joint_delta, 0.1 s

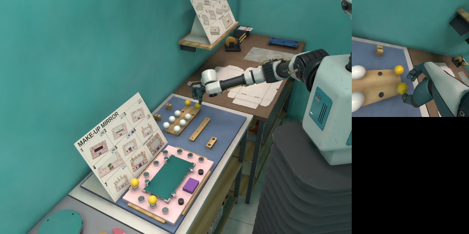R joints -14 60 74 24 -56 81, 300 -718 96, 0 0 -100, 23 -97 0, 41, tips 15 19 125, 24 75 125, 6 75 125, -10 40 66, -21 39 60. Torso joints 455. Base. Camera 574 660 1024, -8 -80 -60, -99 13 -3

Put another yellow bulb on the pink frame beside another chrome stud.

R540456457464514470499t500500500i500500500m500501500r500500501l500500500 B500500500
